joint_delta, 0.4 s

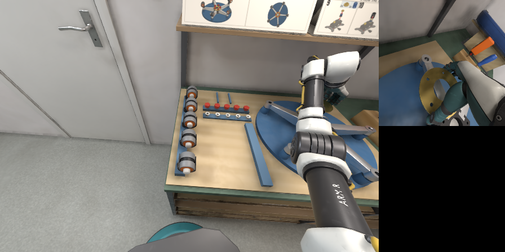R joints 75 43 48 -9 -88 48, 538 -713 117, 0 -3 -100, 10 -99 3, 96, tips 15 -18 120, 22 112 121, 4 111 123, -12 107 121, -28 102 104. Torso joints 148. Base. Head -13 35. Camera 202 -25 485, 62 -18 -76, -21 -98 5

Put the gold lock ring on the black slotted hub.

R368591640596408589500t498505501i499494503m500496501r501496501l500501500 B500500500
